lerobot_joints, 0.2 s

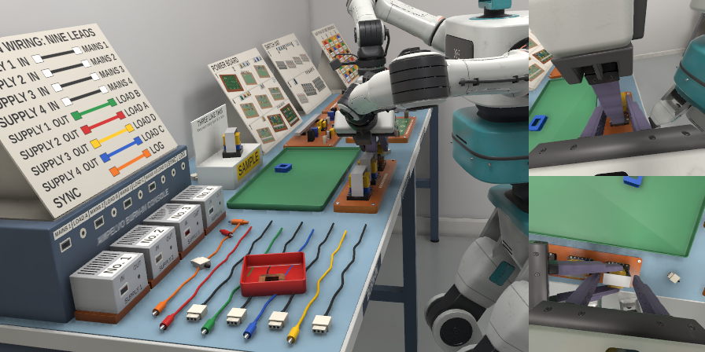R joints 121 32 -108 126 -68 75 -75, 320 -99 80, 0 0 -100, -30 -95 0, 76. L joints 97 32 -108 114 -45 31 -57, 320 -93 74, -25 -78 -58, -95 31 0, 41. Torso joints 299. Base. Camera 546 1383 466, 3 -96 -29, -100 -1 -8
{"right_j1.pos": 120.9, "right_j2.pos": 32.1, "right_j3.pos": -107.5, "right_j4.pos": 126.0, "right_j5.pos": -68.3, "right_j6.pos": 75.3, "right_j7.pos": -75.4, "right_grip.pos": 59, "left_j1.pos": 97.4, "left_j2.pos": 32.3, "left_j3.pos": -108.0, "left_j4.pos": 114.5, "left_j5.pos": -44.7, "left_j6.pos": 31.0, "left_j7.pos": -57.0, "left_grip.pos": 32, "t1.pos": 298.8, "forward.pos": 0.0, "left.pos": 0.0, "turn_left.pos": 0.0}

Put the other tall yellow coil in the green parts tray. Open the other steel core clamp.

{"right_j1.pos": 124.0, "right_j2.pos": 33.0, "right_j3.pos": -105.5, "right_j4.pos": 124.9, "right_j5.pos": -64.0, "right_j6.pos": 77.9, "right_j7.pos": -77.2, "right_grip.pos": 59, "left_j1.pos": 98.0, "left_j2.pos": 32.4, "left_j3.pos": -107.5, "left_j4.pos": 114.6, "left_j5.pos": -44.3, "left_j6.pos": 31.4, "left_j7.pos": -56.6, "left_grip.pos": 24, "t1.pos": 299.3, "forward.pos": -0.2, "left.pos": 0.0, "turn_left.pos": 0.0}
